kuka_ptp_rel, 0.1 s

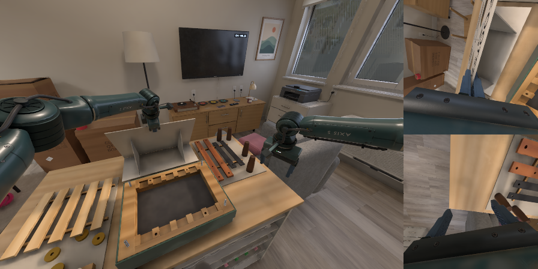R joints 108 48 -116 95 -89 76 -90, 516 -288 193, 12 -11 -99, 70 71 1, 90. L joints 104 21 -115 52 -93 64 -32, 710 244 257, 46 20 -86, -80 -34 -50, 3. Torso joints 412. Base. Camera 119 1 583, 86 1 -52, 1 -100 0

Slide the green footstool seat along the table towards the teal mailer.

L: PTP_REL {A1 -0.42, A2 0.13, A3 -0.19, A4 0.31, A5 -0.33, A6 -0.50, A7 0.45}
L: GRIP(4.4)
